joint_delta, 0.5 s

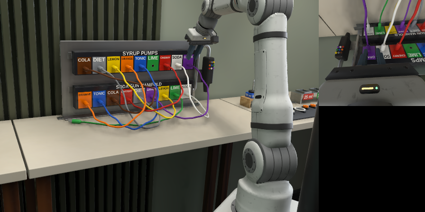R joints 41 9 88 8 54 -18, 512 -365 236, 44 -23 -86, 45 89 -1, 24. Torso joints 278. Base. Camera -145 845 421, 53 -80 -28, -82 -57 5

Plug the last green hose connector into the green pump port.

R366397590457507523500 B500500500
